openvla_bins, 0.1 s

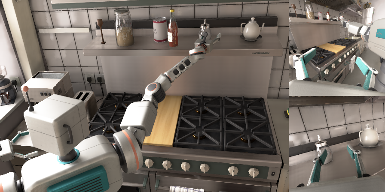R 435 -391 1838, 50 -57 65, 86 20 -48, 79. L -595 249 1562, 89 -25 39, 45 64 -62, 144. Camera 1252, -9 -85 -52

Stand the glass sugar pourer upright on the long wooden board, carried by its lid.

116 125 134 128 128 128 160 128 128 128 128 128 128 255
